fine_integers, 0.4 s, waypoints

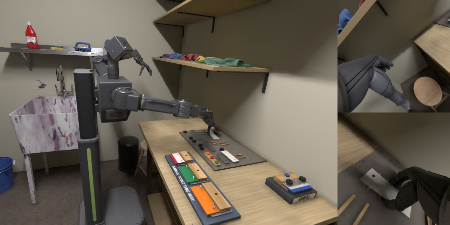R 715 -135 22, 2 9 -100, 100 -8 1, 35, tips 13 15 104, 20 62 105, 5 62 105, -8 34 52, -17 33 47. L 378 449 372, 0 0 -100, -100 0 0, 81, tips 13 10 103, 18 -89 104, 3 -90 105, -11 -90 102, -24 -88 86. Base. Camera -81 -1096 559, 39 86 -31, 92 -40 6
71538,-13492,2191,-22655,-20950,-1184,3484,1277,1473,10429,2013,6220,10500,503,6215,10477,-847,3389,5185,-1748,3306,4655,37845,44946,37202,22194,-22195,4,8060,1263,1041,10328,1773,-8908,10424,336,-8958,10524,-1052,-9010,10210,-2364,-8790,8573,0,0,0

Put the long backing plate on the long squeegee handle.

71540,-13523,3621,-22656,-20951,-1186,1986,1346,2564,10267,1988,5718,10406,556,5796,10347,-842,3383,4932,-1738,3307,4407,37852,44948,37200,22192,-22193,3,8060,1263,1041,10328,1773,-8908,10424,336,-8958,10524,-1052,-9010,10210,-2364,-8790,8573,-7,3,0
